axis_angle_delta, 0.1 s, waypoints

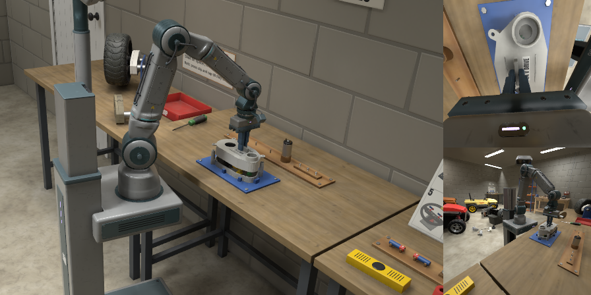R 447 -30 104, -1 0 -100, -98 -18 1, 7. Base. Camera -498 -1463 888, 47 78 -42, 87 -48 7

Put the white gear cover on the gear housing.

position: 0.1 0.0 -2.0; rotation: -0.89 -0.03 0.46 0.4; gripper: 0.0
base: 0.1 0.0 0.0
